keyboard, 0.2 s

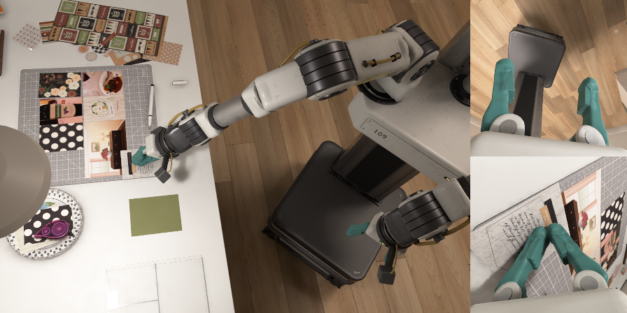R -90 945 425, -66 74 -10, -73 -67 -12, 0. L 395 786 201, 0 100 0, -81 0 58, 72. Camera 963, 14 89 43, 99 -15 0

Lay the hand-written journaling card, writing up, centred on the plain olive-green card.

R> d6 w1
